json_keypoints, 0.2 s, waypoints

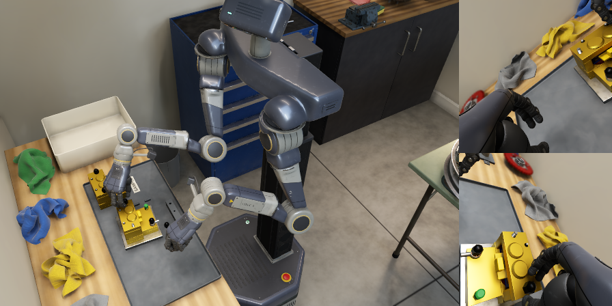R 516 -69 124, 0 -2 -100, 74 67 -1, 28, tips 15 25 124, 24 69 125, 6 68 125, -10 40 66, -21 39 59. L 416 189 123, 0 0 -100, -100 0 0, 28, tips 15 -25 124, 23 -68 126, 6 -68 126, -10 -40 66, -22 -39 60. Base. Camera 638 915 1272, -34 -62 -71, -88 48 0
{"right": {"points": [515.7, -66.3, 244.5, 498.1, -84.8, 124.7, 533.9, -52.2, 124.2], "thumb": [14.9, 25.0, 124.2], "index": [24.0, 68.6, 125.2], "middle": [6.4, 68.2, 125.4], "ring": [-9.7, 40.2, 65.9], "little": [-21.1, 39.3, 59.5]}, "left": {"points": [415.9, 189.1, 242.7, 392.2, 189.1, 122.6, 440.2, 188.9, 122.8], "thumb": [15.1, -25.1, 124.1], "index": [23.3, -68.3, 125.7], "middle": [6.2, -68.1, 125.5], "ring": [-9.6, -40.4, 66.1], "little": [-21.5, -38.9, 59.8]}, "base": [0.0, 0.0, 0.000]}

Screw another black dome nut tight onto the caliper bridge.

{"right": {"points": [517.2, -66.2, 243.6, 507.9, -90.4, 124.0, 524.6, -44.7, 123.3], "thumb": [14.5, 25.0, 124.3], "middle": [6.6, 68.8, 125.5], "ring": [-9.7, 40.0, 65.8], "little": [-21.7, 39.4, 59.1]}, "left": {"points": [415.7, 189.2, 242.7, 392.0, 189.3, 122.7, 440.2, 189.0, 122.8], "thumb": [14.6, -25.0, 123.8], "index": [23.3, -68.2, 125.7], "middle": [6.1, -68.1, 125.9], "little": [-21.4, -39.0, 59.9]}, "base": [0.1, 0.0, 0.000]}
